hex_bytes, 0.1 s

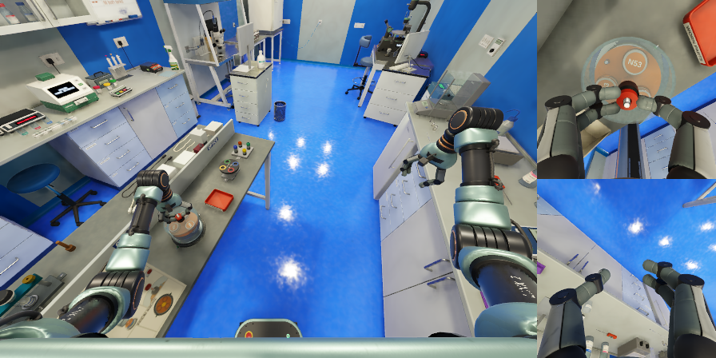R 526 475 431, 2 100 8, -46 -6 88, 45, tips 0 -31 146, 12 30 147, -12 31 147. L -380 675 385, -1 100 -2, 90 2 44, 19, tips 0 21 129, 12 -15 130, -12 -15 130. Base. Head 0 48. Camera 808, 0 75 67, 100 0 0

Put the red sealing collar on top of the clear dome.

800800800800800800A4680080080080080080080080080080380080E800800800F7C800800800800800800800800800800800800800800
